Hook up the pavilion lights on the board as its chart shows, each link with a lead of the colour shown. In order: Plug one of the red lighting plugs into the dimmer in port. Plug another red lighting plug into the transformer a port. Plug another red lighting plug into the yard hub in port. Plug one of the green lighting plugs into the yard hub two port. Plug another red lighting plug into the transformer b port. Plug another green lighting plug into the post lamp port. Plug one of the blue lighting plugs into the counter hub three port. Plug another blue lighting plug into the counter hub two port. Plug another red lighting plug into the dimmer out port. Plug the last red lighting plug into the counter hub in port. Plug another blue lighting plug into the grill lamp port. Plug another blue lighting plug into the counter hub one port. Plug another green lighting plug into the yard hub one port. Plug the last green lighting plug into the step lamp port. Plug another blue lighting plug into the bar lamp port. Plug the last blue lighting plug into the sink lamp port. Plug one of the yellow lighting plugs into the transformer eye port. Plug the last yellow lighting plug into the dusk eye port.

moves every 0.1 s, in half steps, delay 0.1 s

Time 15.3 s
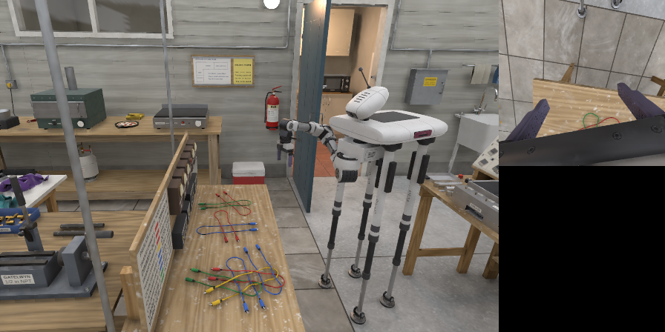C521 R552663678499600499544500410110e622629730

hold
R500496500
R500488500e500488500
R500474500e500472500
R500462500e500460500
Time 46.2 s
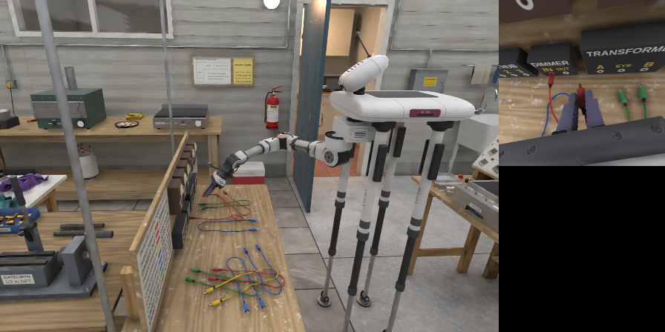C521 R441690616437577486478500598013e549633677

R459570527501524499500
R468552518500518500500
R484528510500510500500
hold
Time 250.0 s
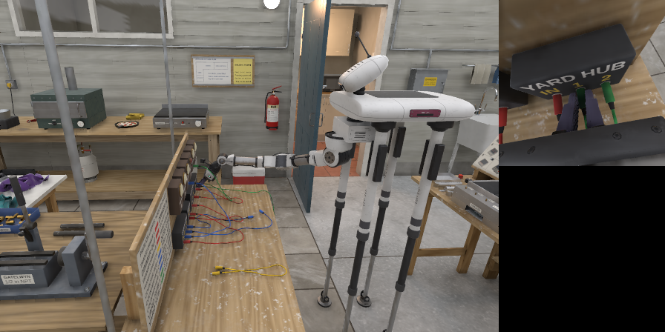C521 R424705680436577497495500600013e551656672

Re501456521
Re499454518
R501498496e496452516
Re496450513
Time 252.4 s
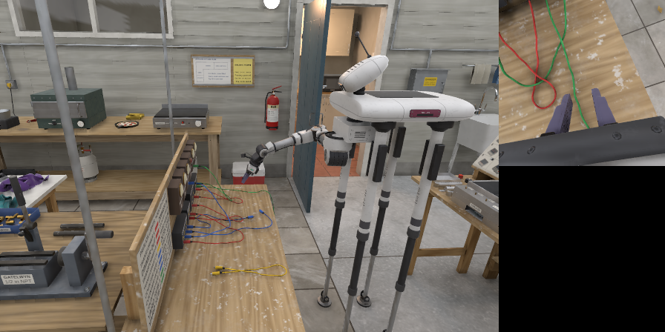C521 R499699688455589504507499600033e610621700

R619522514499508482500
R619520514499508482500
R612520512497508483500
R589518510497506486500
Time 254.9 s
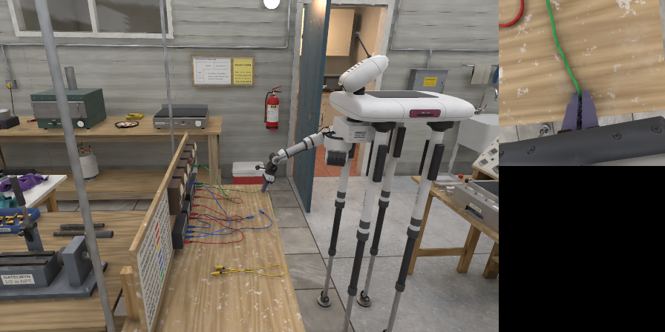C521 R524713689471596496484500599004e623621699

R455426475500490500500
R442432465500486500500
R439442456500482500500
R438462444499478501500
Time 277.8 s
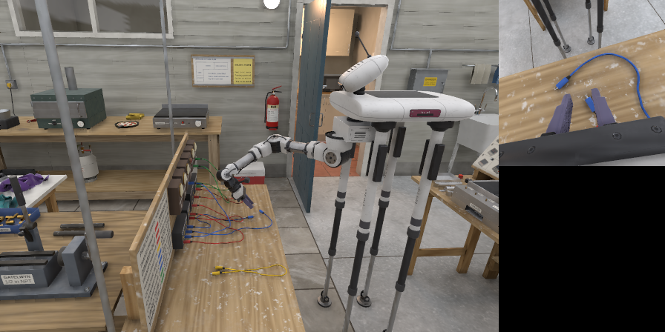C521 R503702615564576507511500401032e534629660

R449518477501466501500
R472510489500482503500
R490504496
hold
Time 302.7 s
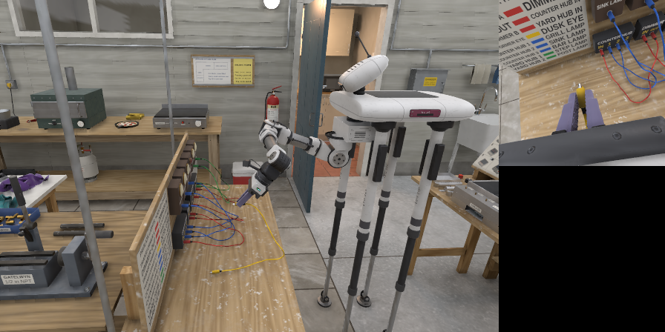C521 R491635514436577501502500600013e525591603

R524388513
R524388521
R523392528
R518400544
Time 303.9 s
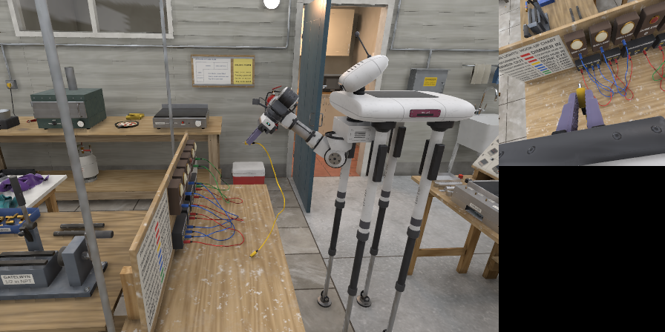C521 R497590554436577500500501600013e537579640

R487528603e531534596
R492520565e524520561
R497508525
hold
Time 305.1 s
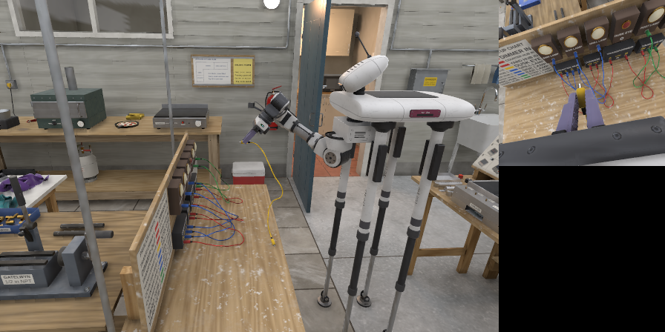C521 R493603587436576499499500600013e548595670

R486568591
R486574588
R485578583
R482580578e551582548
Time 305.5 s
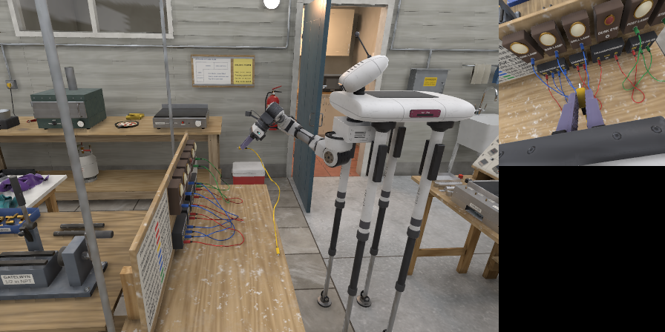C521 R490618605436577498498500600013e559611684

R480584576
R478588571500498500500
R476590567
R472592559
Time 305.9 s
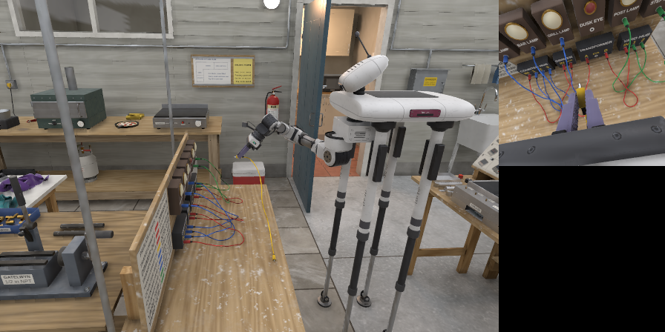C521 R486636620436577498497500600013e570627691

R465594552
R455596543
R448596533
R442594524501498501500
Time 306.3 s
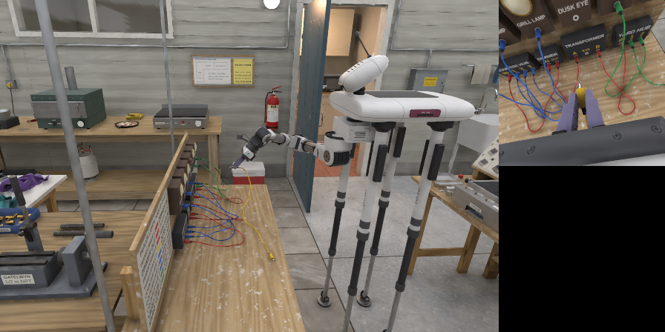C521 R478655630436577497496500600013e575640692

R439594519
R436592513
R432592509
R428590507500500500500
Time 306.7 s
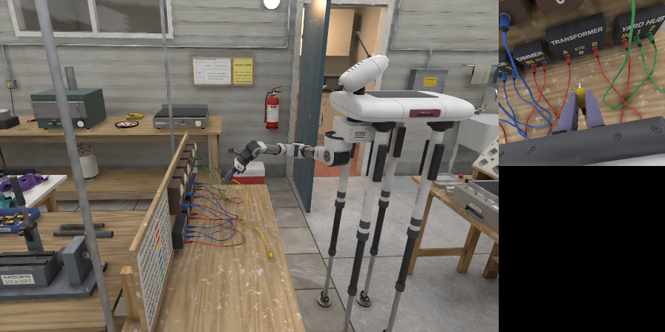C521 R466675634436577497495500600013e571650688

R424584506
R414570502
R402554499
R402544496
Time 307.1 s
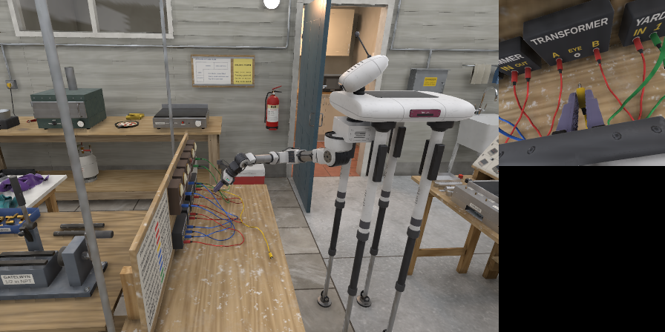C521 R449692635436577497495500600013e561655681

R411540496499500501500
R439542496
R469544497
R490530499
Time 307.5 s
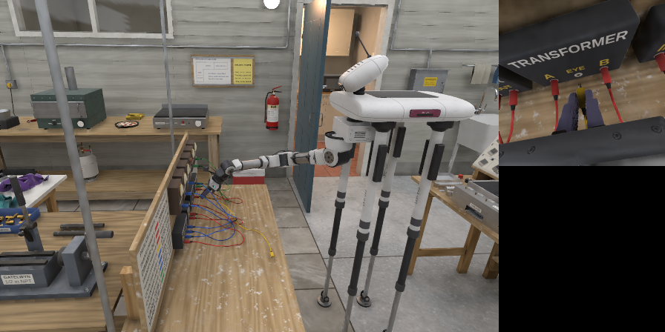C521 R434701634437577497495500600013e553657673

hold
hold
hold
hold
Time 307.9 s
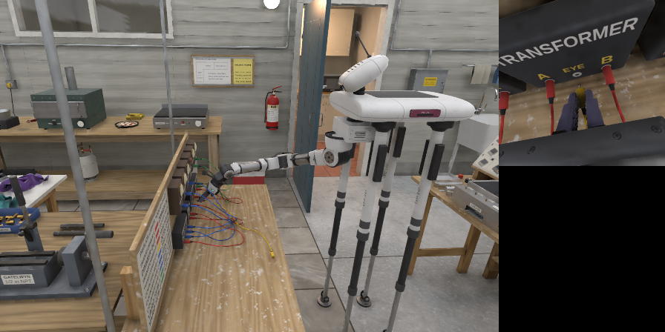C521 R433704634436577497495500600013e553658672

R489500497
R480500497
R477500497
R482500499
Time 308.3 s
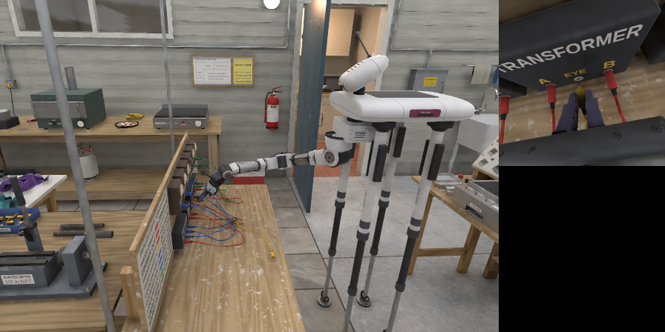C521 R430704633436577496495500600013e550657670

R482500499
R480500500
R476500499
R476502499
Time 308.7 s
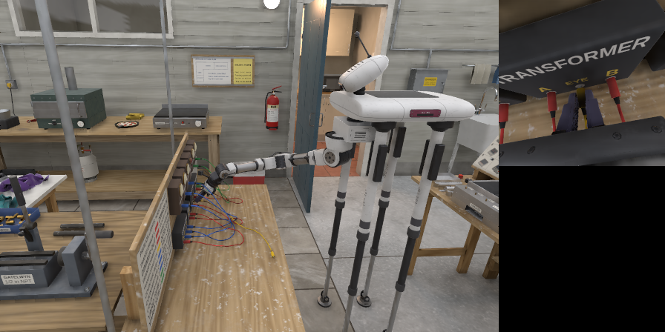C521 R427704633437578497495500600013e547656668

R479502499
hold
hold
hold
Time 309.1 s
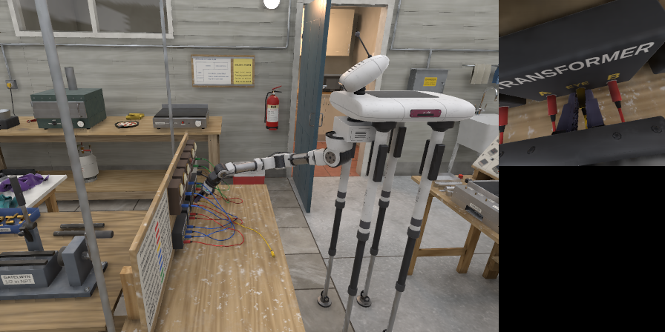C521 R427704633437578497495500600013e547656668

R494500500
R500498500
R503498500
hold
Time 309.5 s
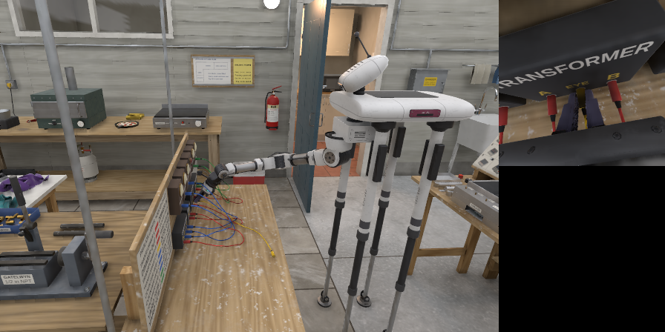C521 R427704633436577497495500600013e547656668

hold
R499498499500500500519
R497500500
hold
R500496500
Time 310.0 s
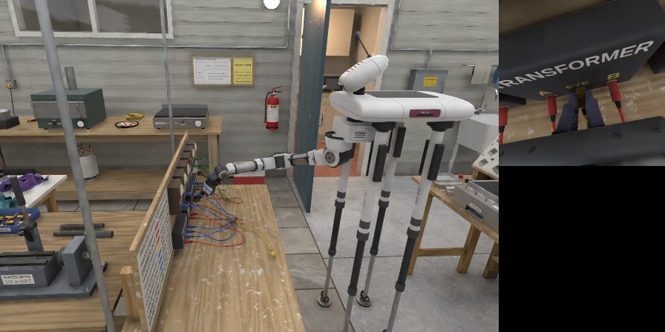C521 R427704633436577497495500600013e547656668

R516480499
R538464496
R568466489
R590482477
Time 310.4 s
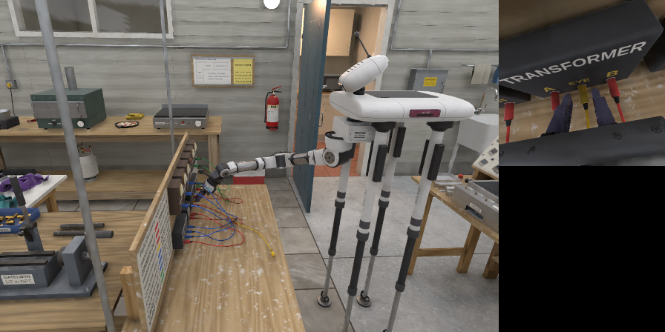C521 R431699633436577497495500600032e552656673

R603494470500498500500e562516542
R605494466500494500500
R606488462500488500500
R605484457500482497500
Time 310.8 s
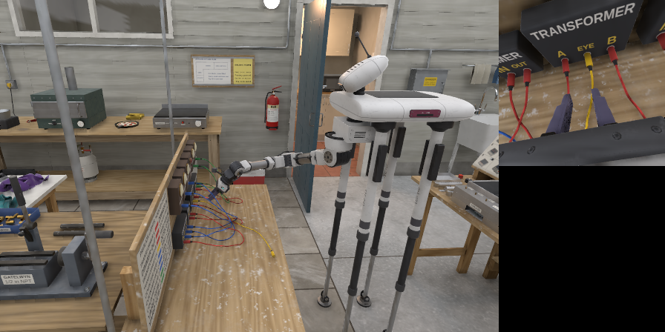C521 R452697626435576495492500600032e565659681

R603486456500474497500
R602490452501468499500
R603496447500464500500
R605502446499462499500
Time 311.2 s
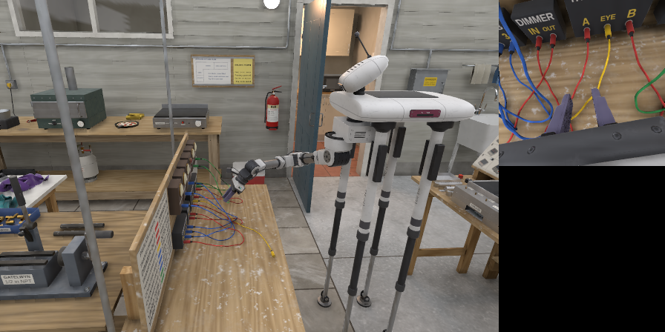C521 R473694617438576484474499597032e577660687

R602508443499460499500e554488523
R596510438501456499500e541482521
R585512426501450499500
R571514415499444499500
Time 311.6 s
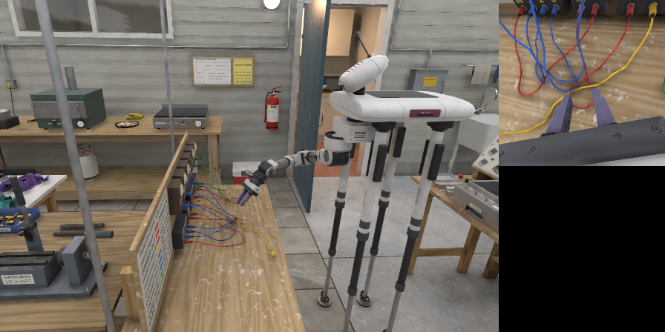C521 R494695605445577467447499585032e586657691

R555514411499440499500
R545514409500438500500
R538514411500438500500
R539514412500440500500
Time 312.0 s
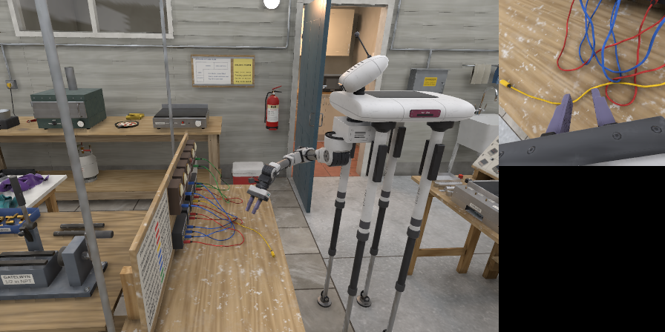C521 R505698587464577447417500556032e577652690

R539514415500440500500
R541512414499440499500
R539512415499440499500e425508453
R541512416499442501500
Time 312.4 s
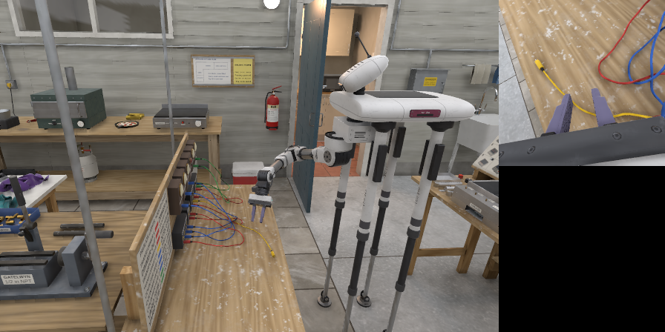C521 R513701569490577437401501516032e562651682

R539514418499442501500
R538516422500444500500
R532514436500452500500
R524510453500464500500
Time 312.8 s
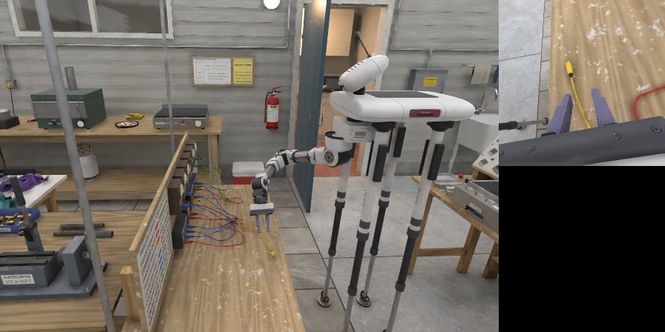C521 R521704553517577438403501475032e547653669

R514506475500480500500
hold
hold
hold
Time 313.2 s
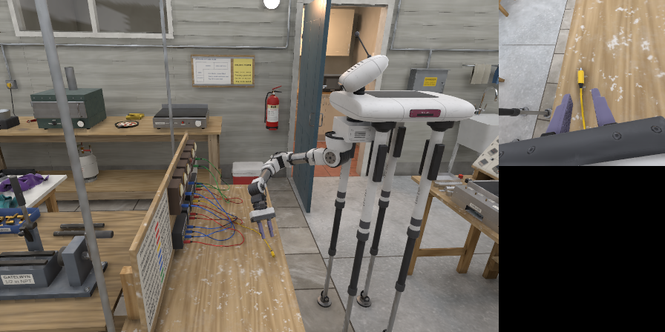C521 R524705548525577441407501463032e544654666

hold
R507512482500508500500
R514524463500514500500
R523536446500520500500
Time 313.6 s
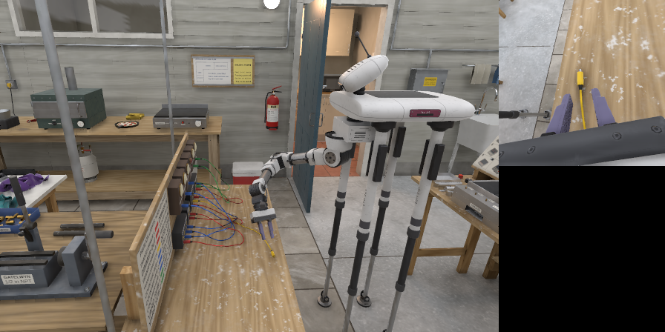C521 R525707545522577439406501467032e543655664

R523542443500522500500e491530472
R518544456500516500500
R510540473500508500500
R501528490
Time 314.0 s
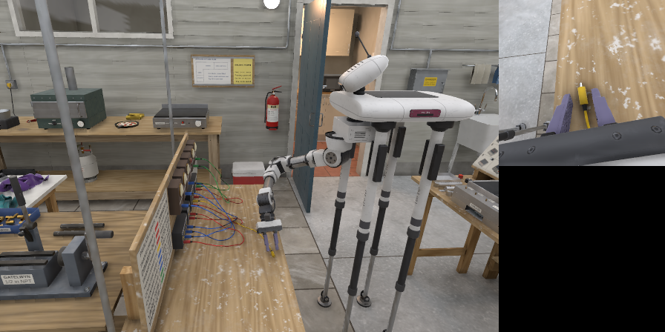C521 R529716536515577438402501478032e542661659

R500518497
hold
R500504500
hold
R500504500500500500468
